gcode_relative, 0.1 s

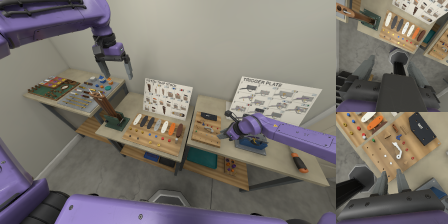R 471 -269 951, 25 27 -93, 77 -64 2, 27. L 545 263 1257, 0 0 -100, 0 -100 0, 94. Base. Camera 127 7 1530, 64 6 -77, 9 -100 0

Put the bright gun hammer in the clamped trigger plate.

T1 G91 G1 X9.6 Y3.5 Z-1.6 A-1.9 B2.8 C-4.6 S26.7
